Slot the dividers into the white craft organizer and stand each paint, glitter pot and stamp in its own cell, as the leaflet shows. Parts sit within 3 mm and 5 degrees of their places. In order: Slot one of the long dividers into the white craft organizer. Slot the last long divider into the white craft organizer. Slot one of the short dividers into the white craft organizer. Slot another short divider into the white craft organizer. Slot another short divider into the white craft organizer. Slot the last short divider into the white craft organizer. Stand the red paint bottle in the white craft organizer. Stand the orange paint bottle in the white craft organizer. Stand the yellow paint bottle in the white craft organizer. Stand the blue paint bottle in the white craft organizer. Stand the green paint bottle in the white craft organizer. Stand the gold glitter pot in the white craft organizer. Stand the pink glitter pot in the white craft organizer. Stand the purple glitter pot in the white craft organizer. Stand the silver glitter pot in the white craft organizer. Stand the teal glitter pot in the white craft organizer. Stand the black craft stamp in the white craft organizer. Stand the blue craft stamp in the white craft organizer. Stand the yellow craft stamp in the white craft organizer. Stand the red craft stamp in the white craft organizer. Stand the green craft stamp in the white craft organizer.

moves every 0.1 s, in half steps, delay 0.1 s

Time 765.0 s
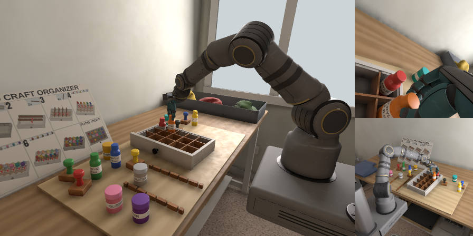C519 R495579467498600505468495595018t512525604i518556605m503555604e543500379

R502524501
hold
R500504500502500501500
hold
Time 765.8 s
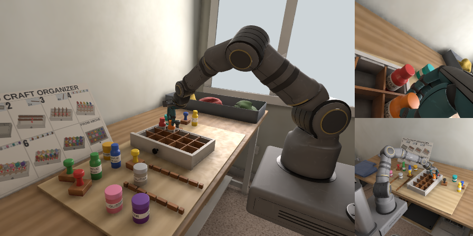C519 R495584466498600505468494595018t512525604i518556605m503555604e542502380

Rt500500499i501500500m500501500
Rt500499500i500501500
R501498503500498500500t500499500i500501500m500502500
Rt500498500i500502500m500502500
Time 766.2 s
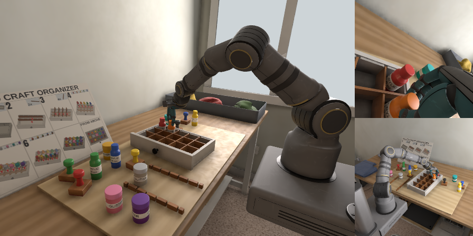C519 R495584466498600505468494595021t512523604i518557605m503556604e542502380

Rt500498500i500503500m500503500
R503486504t500493500i500505500m500505501
R506460510499502502500m500505501
R519446533
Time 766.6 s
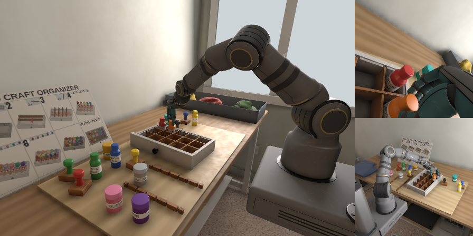C519 R495583467498600505467494594030t512519604i518562605m503561605e542502381

R539450567498502499500
R558466595496502498500
R567480611496500498500t501499501m500501500
R572490619496500498500
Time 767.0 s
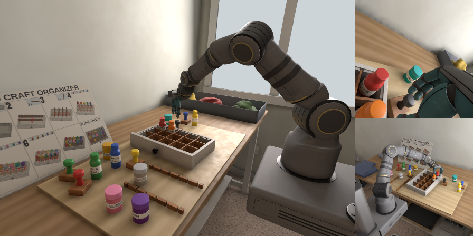C519 R501576477498600504469495595035t512516604i518563605m503563605e546499386

R573496621496500498500
R573500621
R573502621497500501500
R574502620497500501500
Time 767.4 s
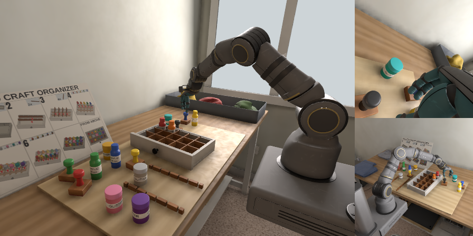C519 R512575496499600502468498595036t513515605i518563605m503564605e550500401

R572502619497500501500
R564502605498500499500
R552502585498500499500
R536502556
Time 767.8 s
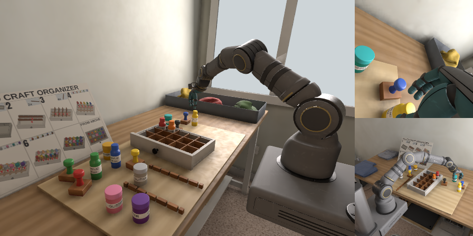C519 R523576514500600500468500595036t513515605i518563605m503564605e556507416

R521502532
hold
hold
hold
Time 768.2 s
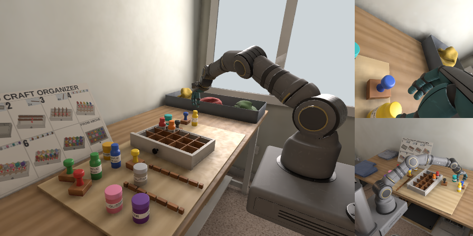C519 R527576519500600500468500595036t513515605i518563605m503564605e559512422

hold
R498522499e491512500
R498546499
R496560498
R500554500
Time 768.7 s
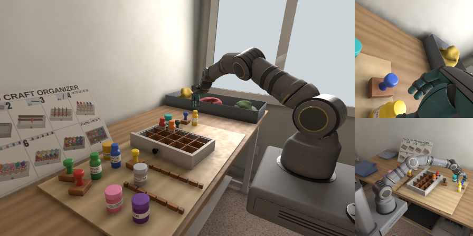C519 R527580519500600500468500595036t513515605i518563605m503564605e558513422

R500538500
hold
hold
hold
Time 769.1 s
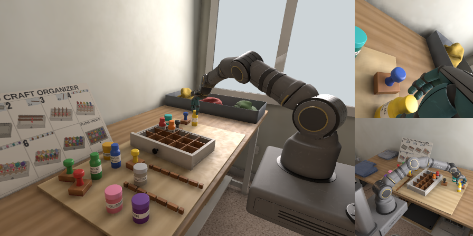C519 R527586519500600500468500595036t513515605i518563605m503564605e558516423

hold
Rt500504500i500497500m500497500
Rt500510500i500492500m500492500
Rt500504499i500496500m500496500
Rt500507498i500496499
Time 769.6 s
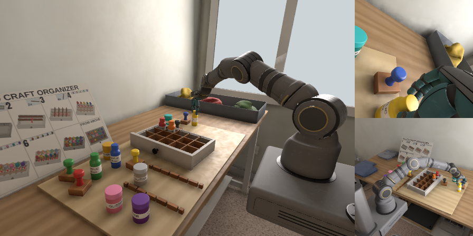C519 R527586519500600500468500595026t513521605i518558605m503559605e558516423

Rt501513497i499492498m501496499
Rt502519495i499488497m501494498
R499494497
R497470489i500487496m500495498
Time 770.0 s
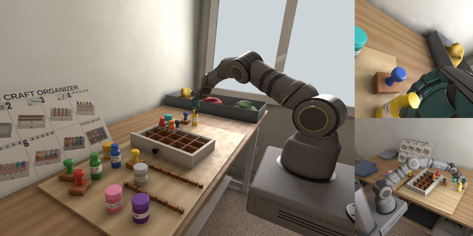C519 R527586519500600500468500595018t513526604i518557605m504556605e558516423

R493446476500502500500t502516495i500486496
R481436442500504500500t501513496i499488497m500496499
R467438409500508500500t501512496i499490497m500497499
R459450382500510500500t502514496i499489497
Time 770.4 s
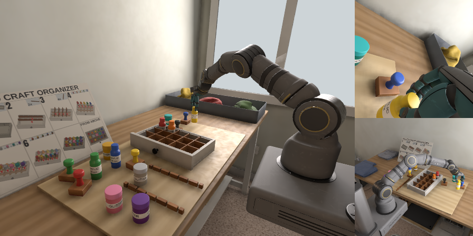C519 R525579514500600500470500595018t512525604i518556605m504556604e557511419

R457460370498510499500t502516495i499488496m500496499
R455468364498512499500t502517494i499487496
R456472363498512499500
R454476362498512499500
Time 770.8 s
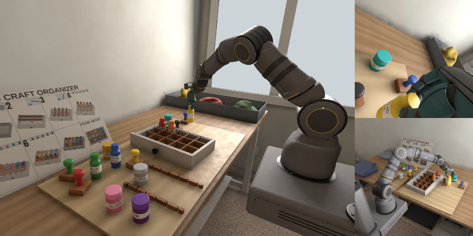C519 R518573494500600500475499597018t512525604i518556605m503556605e553499403

R454480362498512499500e481476376
R454484363498512499500
R456490371500512500500
R464502394
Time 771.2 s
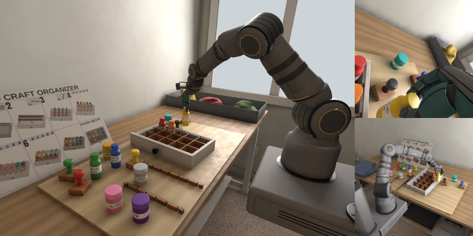C519 R510570472499600500481500598018t512526604i518556605m503556605e550494383

R474512422501506498500
R484514455
hold
R498504492498502499500
